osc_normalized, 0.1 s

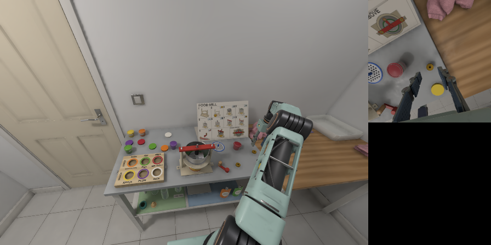R 526 -455 944, -1 1 -100, -22 -98 -1, 53. Base. Camera 7 123 1557, 80 -10 -59, -13 -99 0

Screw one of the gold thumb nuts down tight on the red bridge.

[-0.002, -0.002, -0.004, 0.000, 0.000, 0.000, 0.24, 0.000, 0.000, 0.000]
